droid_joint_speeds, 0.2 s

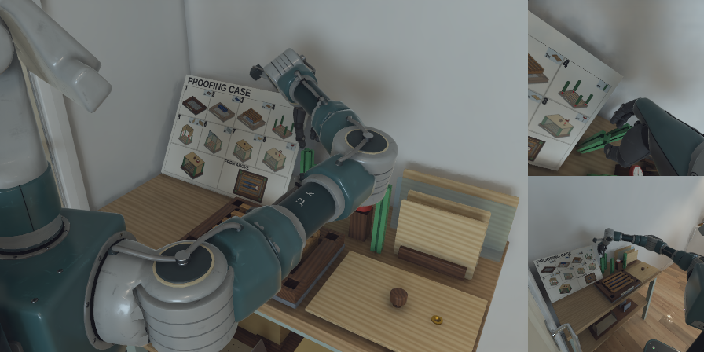R joints 94 34 -82 67 55 -84 63, 728 -233 200, 2 -1 -100, 85 -52 2, 36, tips 15 21 124, 24 73 125, 7 72 125, -10 40 66, -22 39 60. Torso joints 609. Base. Camera -279 -318 662, 86 17 -49, 18 -98 -1

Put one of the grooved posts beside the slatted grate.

[-0.14, 0.09, 0.02, 0.12, -0.01, 0.21, -0.14, 0.63, 0.000, 0.000, 0.000, 0.000, 0.000, 0.000, 0.000, 0.000, 0.000, 0.000, 0.000, 0.000, 0.000, 0.000, 0.000, 0.000, 0.000, 0.000, 0.00]
